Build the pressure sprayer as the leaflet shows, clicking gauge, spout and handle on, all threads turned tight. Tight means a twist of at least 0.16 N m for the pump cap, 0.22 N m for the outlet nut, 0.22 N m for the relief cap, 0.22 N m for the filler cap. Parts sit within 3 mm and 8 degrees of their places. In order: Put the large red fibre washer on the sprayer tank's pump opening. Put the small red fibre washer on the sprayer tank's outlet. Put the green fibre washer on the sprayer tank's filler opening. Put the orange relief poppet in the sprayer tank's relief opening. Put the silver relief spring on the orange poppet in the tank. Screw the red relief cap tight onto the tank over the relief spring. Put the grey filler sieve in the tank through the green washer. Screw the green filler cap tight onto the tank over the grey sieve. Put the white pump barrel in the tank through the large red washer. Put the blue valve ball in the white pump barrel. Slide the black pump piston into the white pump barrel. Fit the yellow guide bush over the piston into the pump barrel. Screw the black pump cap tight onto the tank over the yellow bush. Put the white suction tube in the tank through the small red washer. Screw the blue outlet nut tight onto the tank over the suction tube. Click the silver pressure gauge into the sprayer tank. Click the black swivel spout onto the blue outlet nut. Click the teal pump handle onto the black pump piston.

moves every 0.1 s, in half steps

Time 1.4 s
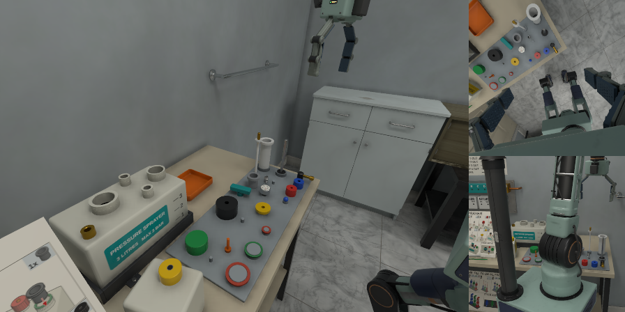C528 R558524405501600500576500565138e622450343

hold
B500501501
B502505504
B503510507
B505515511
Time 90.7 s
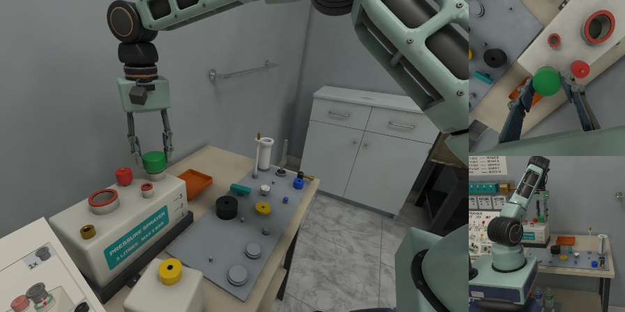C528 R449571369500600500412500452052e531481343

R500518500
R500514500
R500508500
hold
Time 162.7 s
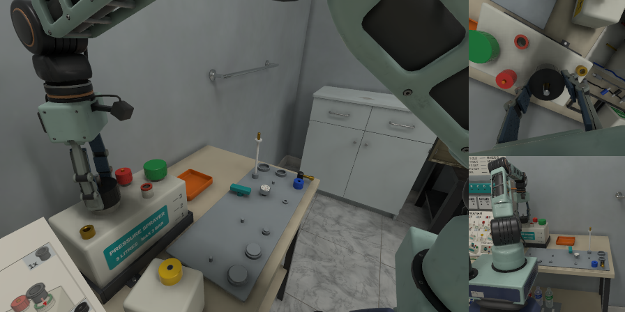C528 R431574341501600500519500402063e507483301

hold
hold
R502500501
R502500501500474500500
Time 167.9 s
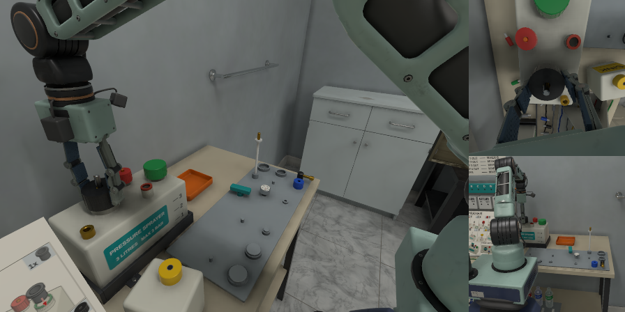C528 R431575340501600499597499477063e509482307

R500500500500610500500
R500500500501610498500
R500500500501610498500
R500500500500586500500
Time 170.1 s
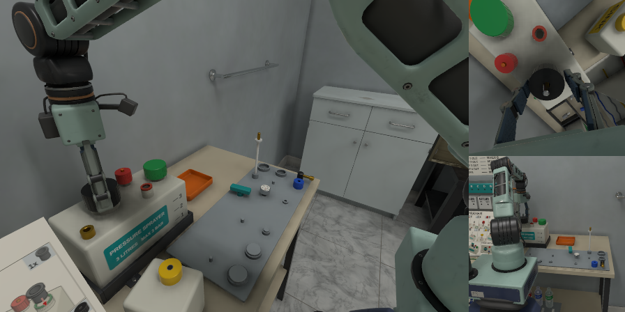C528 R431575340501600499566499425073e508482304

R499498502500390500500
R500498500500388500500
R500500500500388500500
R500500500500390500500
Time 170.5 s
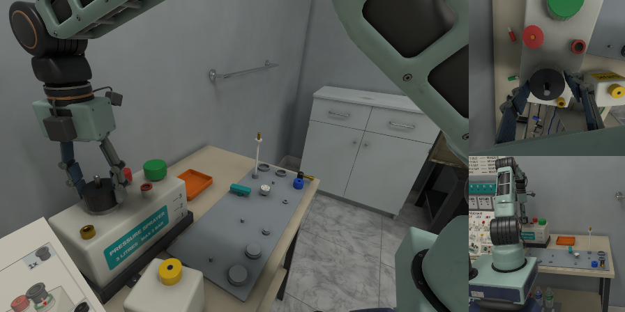C528 R431574340501600500600499501073e509482309

R500500500500390500500
R502500501500388500500
R502500501500390500500
R500500500500388500500
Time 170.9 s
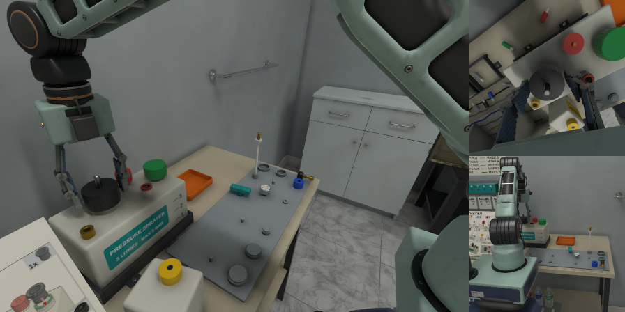C528 R431574340501600500565499576073e511481313

R500500500500388500500
R500502500500388500500
R500500500500390500500
R500500500500388500500
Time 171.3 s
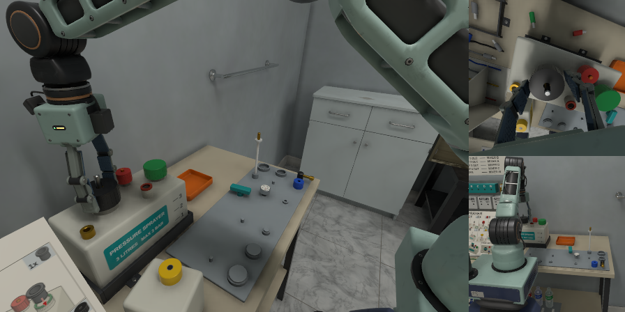C528 R431574340501600501496499600073e513481318

R500500500500388500500
R500502500500390500500
R502502501501390498500
R502500501501388498500
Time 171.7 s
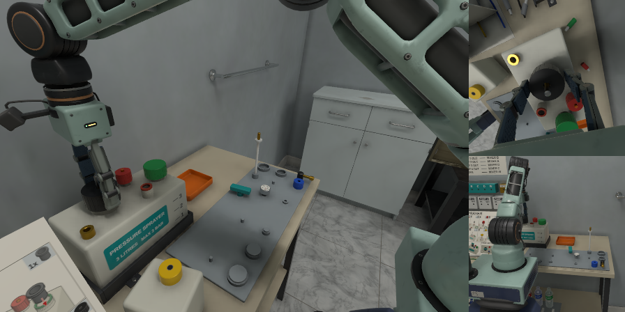C528 R431575340501600501415500553073e514482323

R499498502500390500500
R500500500498390499500
R500502500498406499500
R500502500500452500500
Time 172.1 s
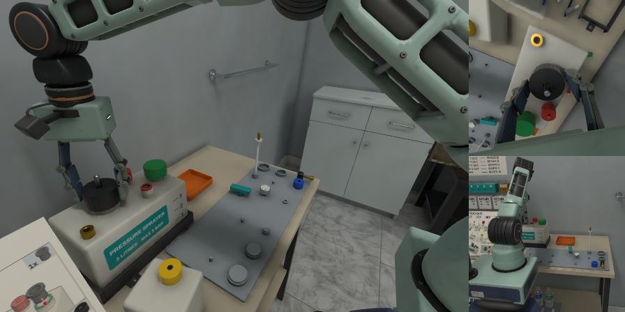C528 R431575340500600500402500482073e515484327

R500498500500486500479
R500498500
hold
hold
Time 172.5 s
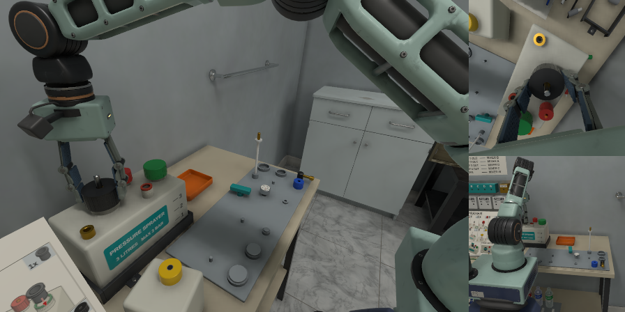C528 R431574340500600500402500480063e516484328

hold
hold
R500502500500518500500
R500502500500562500500
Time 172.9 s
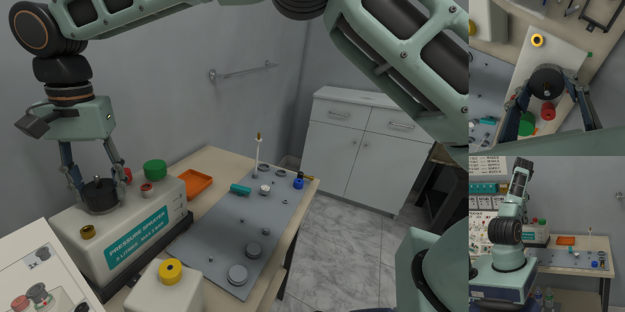C528 R431574340500600500400500492063e515484327

R500502500502598501500
R500502500502610501500
R500502500500610500500
R500502500500610500500
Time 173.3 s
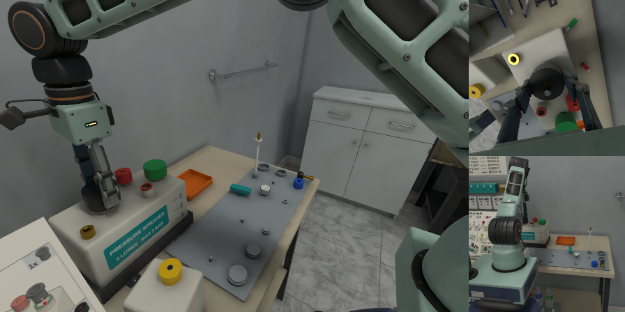C528 R431574340501600501428500569063e514482323

R498502499500612500500
R498502499500610500500
R498502499502610501500
R497502501500612500500
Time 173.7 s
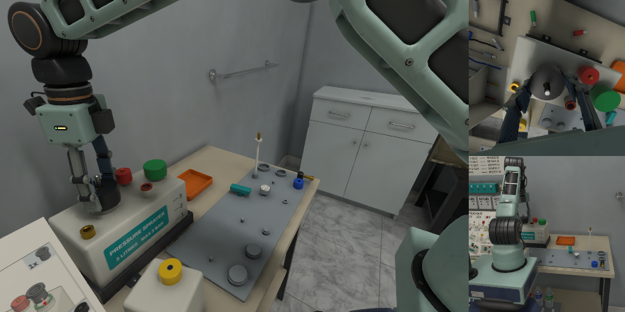C528 R431575340501600500505500600063e512481317

R497502501500610500500
R497500501500610500500
R497500501500612500500
R497500501500612500500
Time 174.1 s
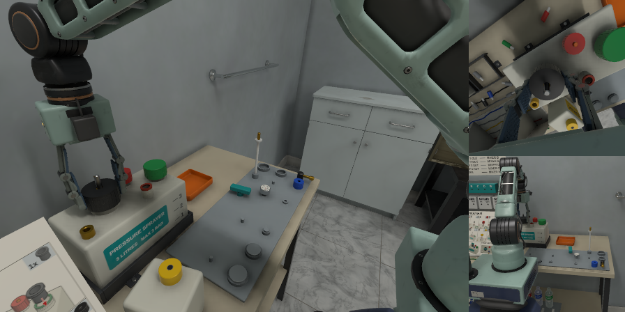C528 R431575340501600500579499562063e511482313

R497500501502612501500
R497500501502612501500
R499500502500610500500
R499500502500612500500
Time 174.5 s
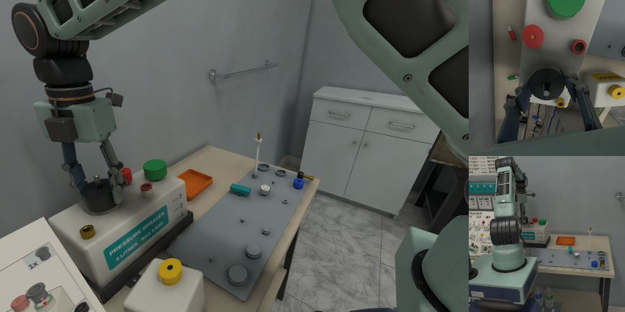C528 R431575340501600499598499481063e509482308

R500500500501612498500
R500500500501610498500
R500500500501610498500
R500500500501610498500
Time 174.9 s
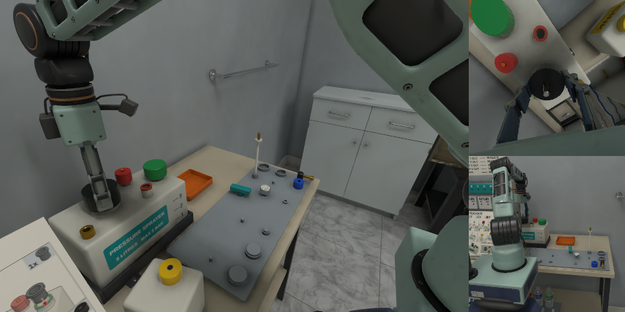C528 R431575340500600500550500414063e508482303

R500500500501594498500
R500500500498552499500
hold
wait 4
R500502500
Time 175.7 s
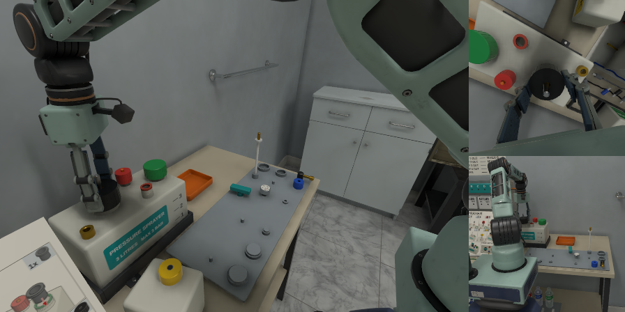C528 R431575340500600500519500402063e507483301

hold
hold
R500502500498500499510
hold
hold
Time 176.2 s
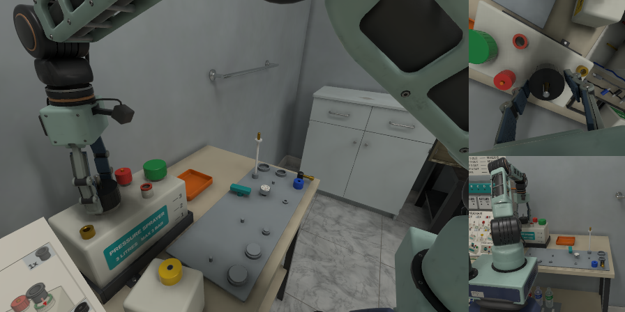C528 R431575340500600500519500402073e506483301

R500500500500500500500
R500500500500482500500
R500500500500438500500
R500500500500402500500
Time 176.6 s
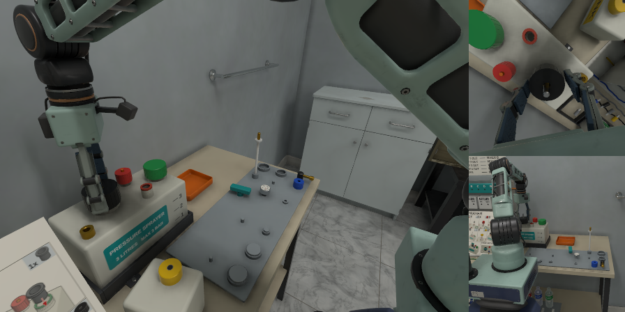C528 R431575340501600500549499413073e507483302

R500500500500392500500
R500500500500388500500
R500498500500390500500
R500498500500388500500
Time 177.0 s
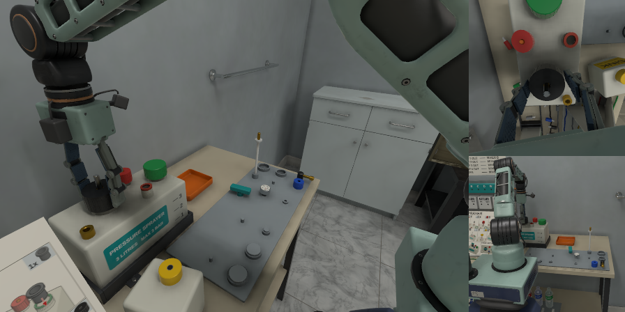C528 R431575340501600500598499479073e508482307

R500500500500388500500
R500500500499388502500
R500500500500388500500
R502500501500390500500
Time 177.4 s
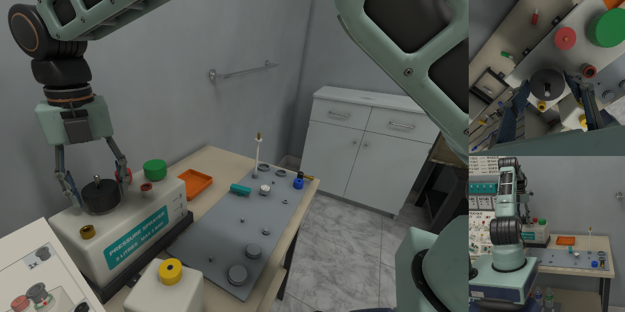C528 R431575340501600501579499561073e510482311

R500502500500390500500
R501500503500388500500
R500500500500388500500
R500500500500390500500
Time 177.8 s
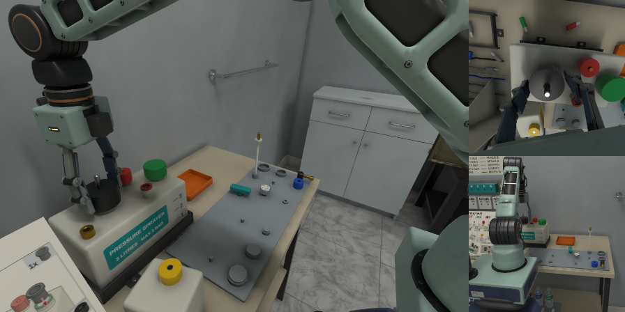C528 R431575340501600501506499600073e512481316

R500500500501388498500e509504530
R502502501501388498500
R502502501500388500500
R500500500500388500500
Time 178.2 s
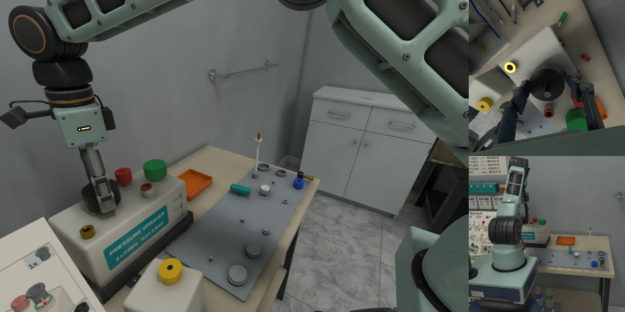C528 R431575340500600501428499570073e514482322

R500498500500390500500
R500500500498390499500
R500500500500388500500
R500500500500406500500
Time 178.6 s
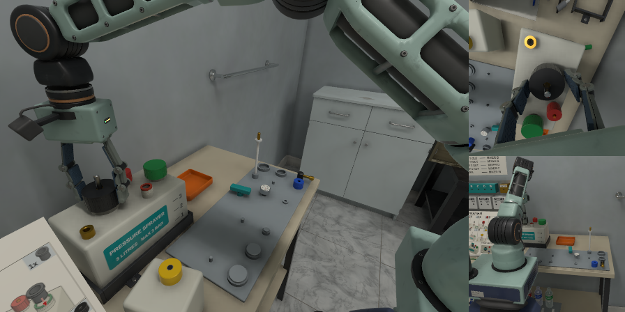C528 R431575340500600501400500493073e515483327

R500500500500452500500
R499500502500488500479
hold
R501500498500500500500
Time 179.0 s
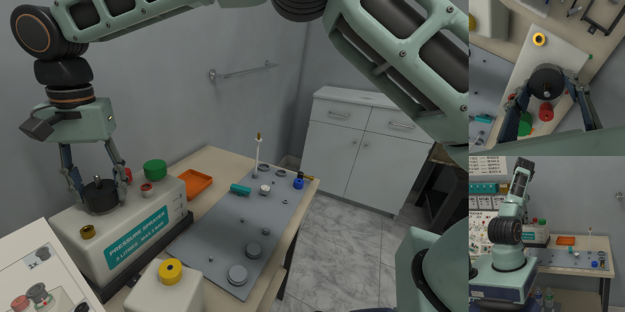C528 R431575341500600501402500480063e516484329

hold
hold
hold
R500502500500518500500
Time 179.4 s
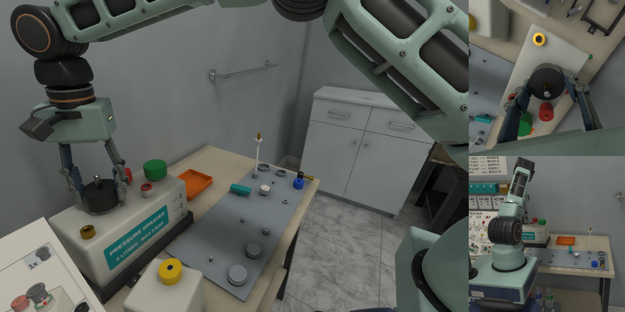C528 R431575341500600501402500482063e516484329

R501502498500558500500
R501502498500592500500
R501502498500604500500
R498502499500606500500
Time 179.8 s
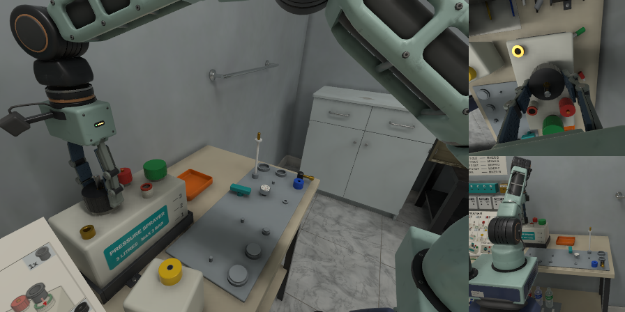C528 R431575340500600501413500549063e515483325

R498502499500606500500
R498502499500606500500
R498500499500606500500
R498500499500606500500
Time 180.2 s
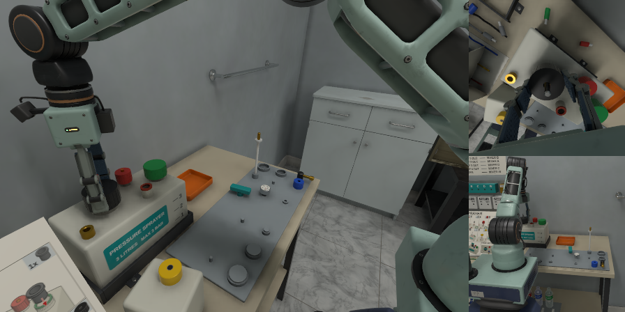C528 R431575340501600501475500597063e513482320

R498500499500606500500
R497500501500606500500
R497500501500606500500
R497500501500606500500
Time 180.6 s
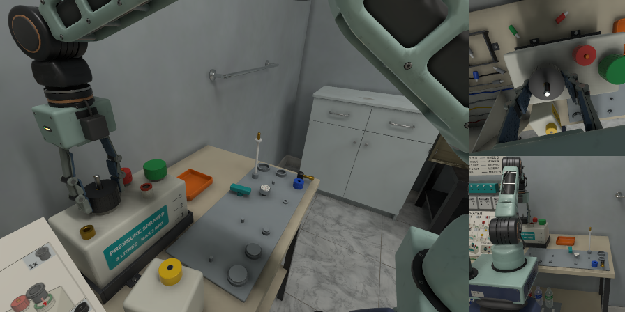C528 R431576340502600500553499585063e511482315

R497500501500608500500
R497500501500606500500
R497500501502606501500
R497500501502604501500
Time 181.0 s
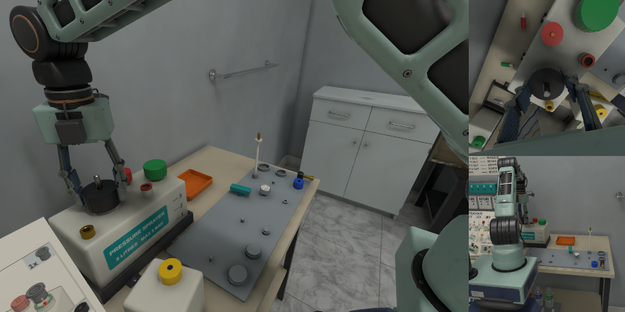C528 R431576340501600500596499529063e510482311

R499500502500604500500
R499500502500606500500
R499500502500604500500
R499500502501604498500
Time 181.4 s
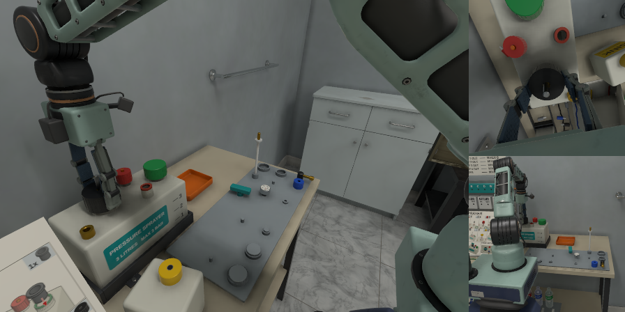C528 R431576340501600499587499451063e508482307

R499500502501606498500
R500500500501590498500
R500500500500550500500
R500500500500518500500
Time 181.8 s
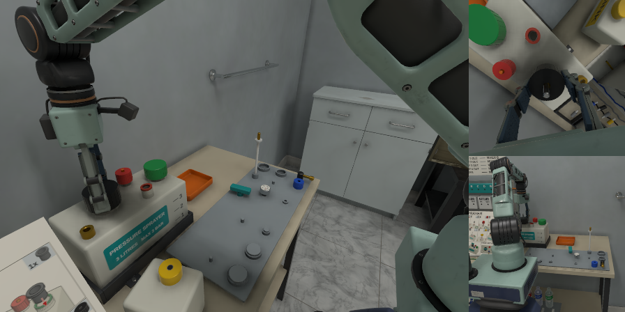C528 R431576340500600499545499411063e507483303

R498500499
hold
R498500499500504500511
hold
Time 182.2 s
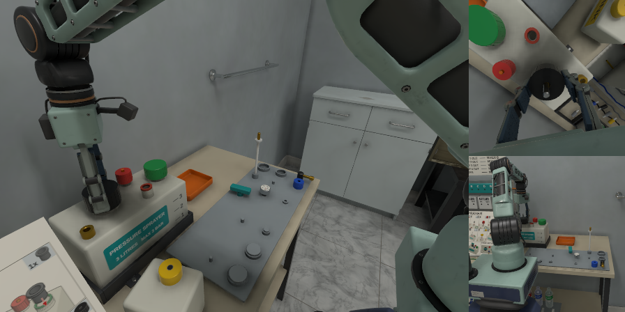C528 R431576340500600499544499410066e507483303

hold
hold
R502500501500502500500
hold
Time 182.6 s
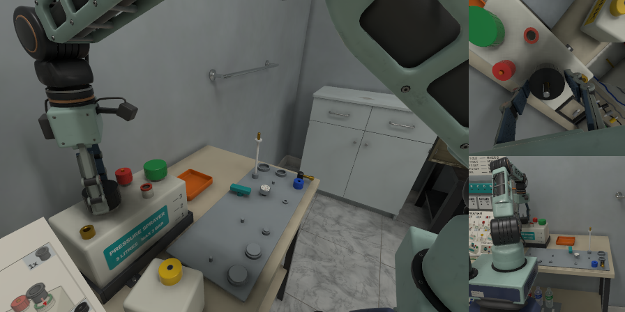C528 R431576340500600499542499409074e507483303

R500500500
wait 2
R500486500
R500468500
R502452501
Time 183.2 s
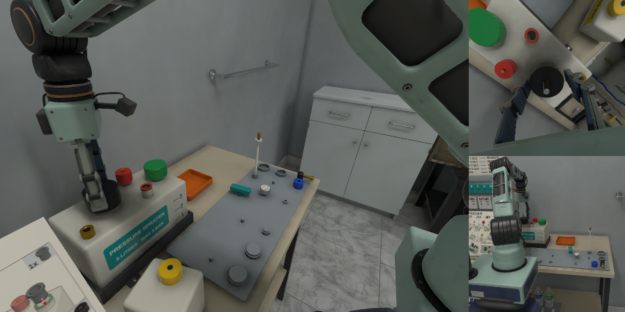C528 R431573340500600499542499409074e508482303

R502446501
R502444501
R506444506500496500500
R533454529500486500500
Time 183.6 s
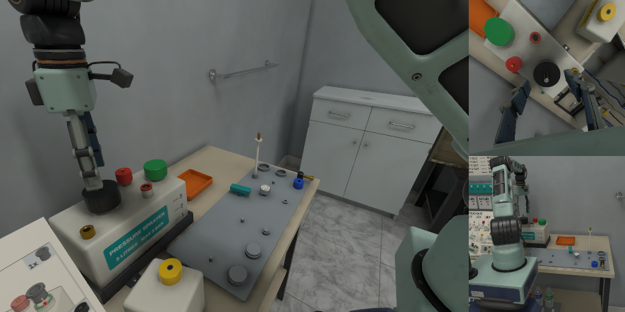C528 R431560341500600500543500410074e510479303

R560468555500476500460
R579482576500468500460
R585492582500464500460
R589498583501462498463
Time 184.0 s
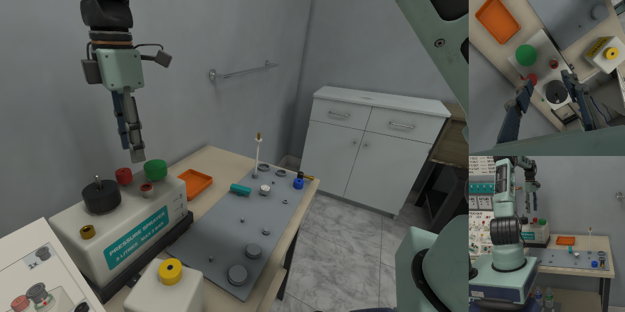C528 R447555356500600500563500422055e520470308

R590500581501462498500
R589504583500462500500
R591506584500462500500
R591506584501462498500
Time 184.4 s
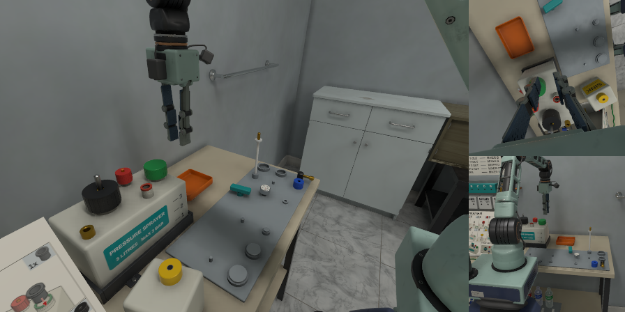C528 R467556375500600499583500444030e530465316

R587504582501462498500
R588504585501462498500
R589504583501464498500
R589504583500464500500
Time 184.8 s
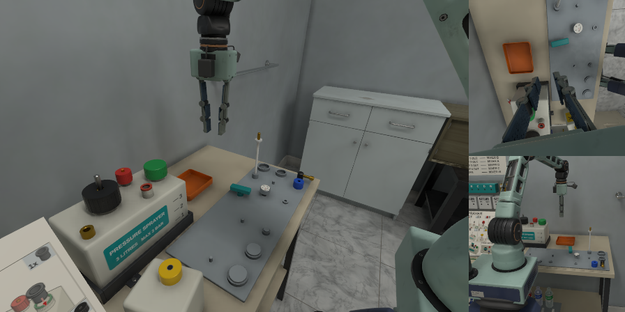C528 R484557391501600499594499466030e537465324

R589506583500462500500
R589510583503462499500
R586512580503464499500
R582516579500464500500
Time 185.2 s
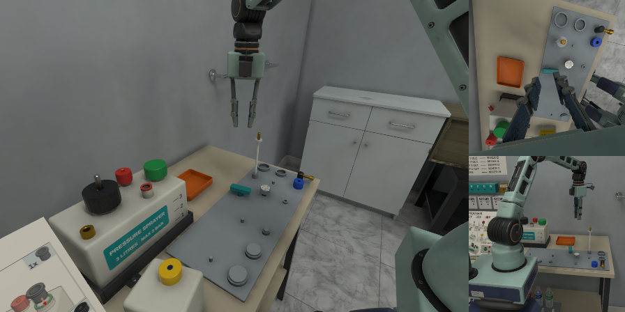C528 R506559411501600499600499498030e543467335

R574524570500468500500
R552528548503478499500
R528524526503488499500
R510514509
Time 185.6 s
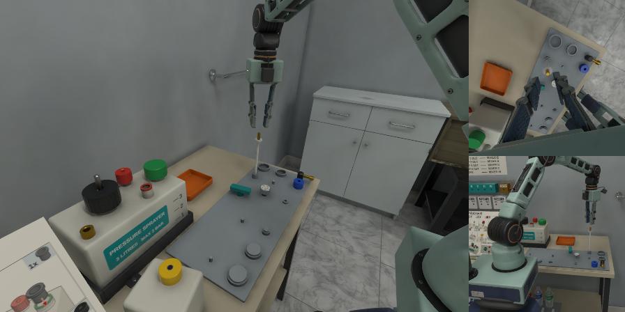C528 R518564422501600499599499516030e546471343

hold
hold
hold
R500508500
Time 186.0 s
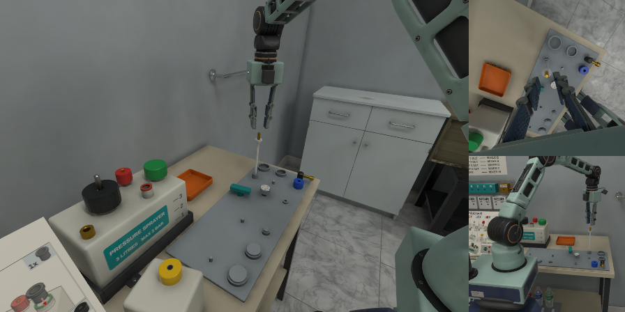C528 R519565423501600499599499516030e546471343

R499516502
R499520502
R499522502
R500528500
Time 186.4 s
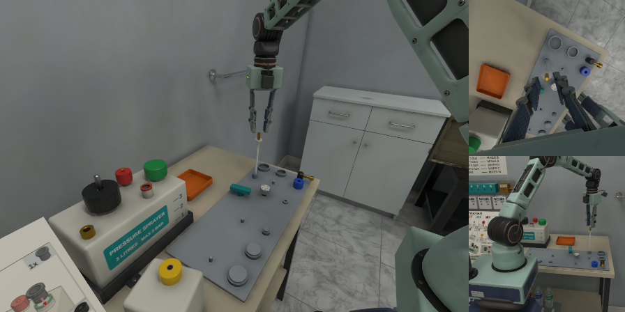C528 R519569423502600499599499516030e546472344

R500534500
R500530500
R500518500
R500508500
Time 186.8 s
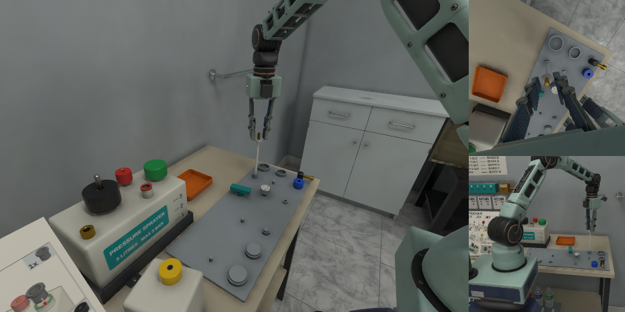C528 R519575423502600499599499516030e545474345

hold
hold
R500498500500500500470
hold
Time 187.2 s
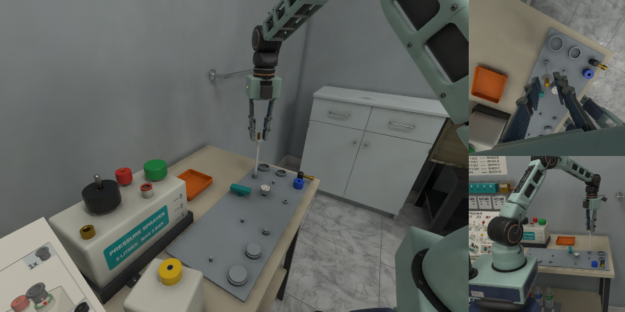C528 R519575423501600499599499516029e545474345

hold
hold
hold
hold
